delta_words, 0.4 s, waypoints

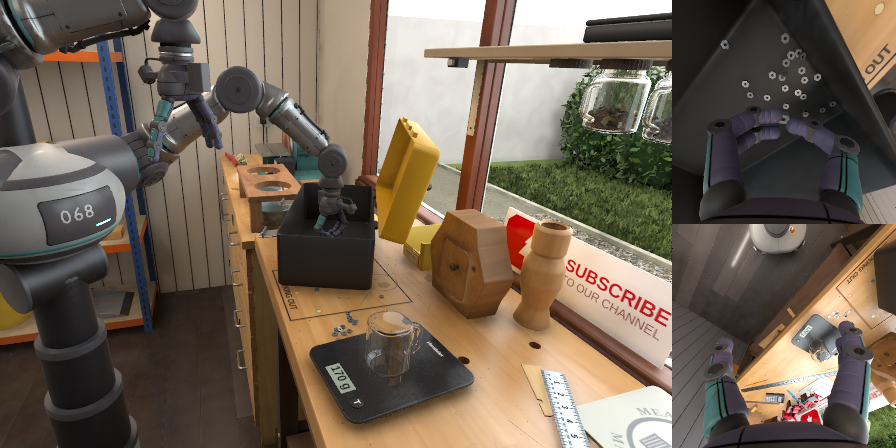R -183 104 510, 0 100 0, 46 0 89, 83, tips 0 -50 96, 8 49 97, -8 49 97. L -2 361 833, 0 100 0, -77 0 -64, 3, tips 0 8 85, 8 -7 85, -8 -7 84. Camera 462, 1 37 93, 100 -3 0

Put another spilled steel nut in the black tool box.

R right 0 L up 10 tipaway 0 open 10t500506498i500496499m500495500
